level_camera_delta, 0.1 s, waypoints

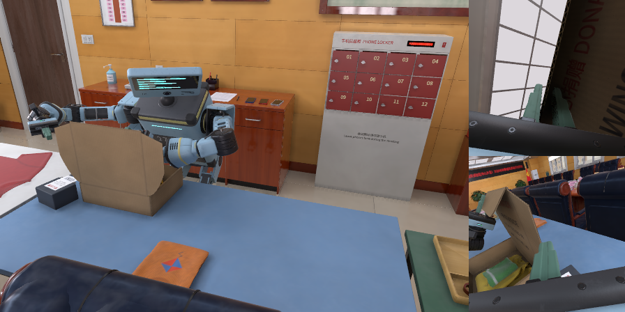R -766 502 1293, 58 18 -79, -81 0 -59, 0. L -398 437 1173, -34 -73 -59, -23 68 -70, 17. Base. Camera 1536, 0 41 91, 100 -1 0

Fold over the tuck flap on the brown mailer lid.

R499500500501501500500 L499504499494500501499 B500500500
